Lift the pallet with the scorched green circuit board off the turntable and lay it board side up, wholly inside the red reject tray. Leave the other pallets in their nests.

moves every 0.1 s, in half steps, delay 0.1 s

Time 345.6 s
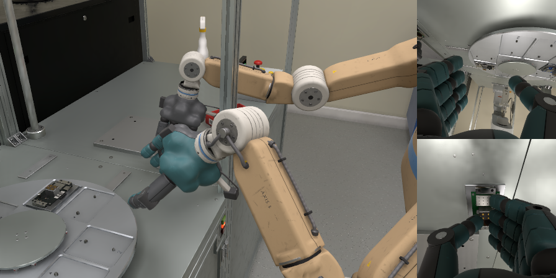C528 R476646515482598497475492403008t500481680i543515683m514515683r486515683l457515683e572594512 L471614423437567539463519409083t500557681i543448683m514448683r486448683l457448683e555622350

Rt500504500i500496500m500496500r500496500l500496500
Rt500504500i500496500m500496500r500496500l500496500
Rt500504500i500496500m500501500r500496500l500496500
R506498500t500501500i500500499m500500499r500500499l500500499
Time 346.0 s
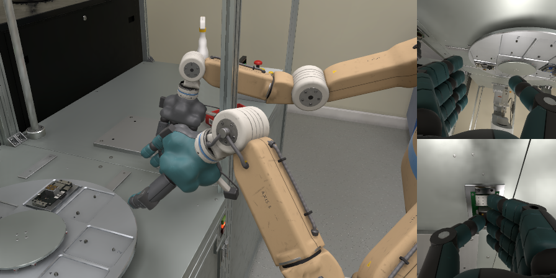C528 R476646515482598497475492403001t500484680i543511684m514511684r486511684l457511684e572594512 L471614423437567539463519409083t500557681i543448683m514448683r486448683l457448683e555622350

Rt500503498i500499499m500499499r500499499l500499499
Rt500504498
hold
hold
R506500500
R506502500
R506504500
R506506500
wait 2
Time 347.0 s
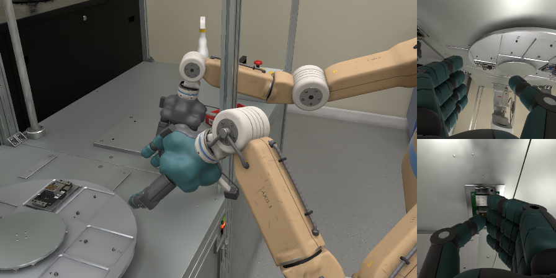C528 R476646515481598497475492403001t500484680i543511683m514511683r486511683l457511683e571594512 L471614423437567539463519409083t500557681i543448683m514448683r486448683l457448683e555622350

Rt500507497i500497499m500497499r500497499l500497499
Rt500511495i500495498m500495498r500495498l500495498
Rt500513494
Rm500494498
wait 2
R506496500
R506488500
R506478500
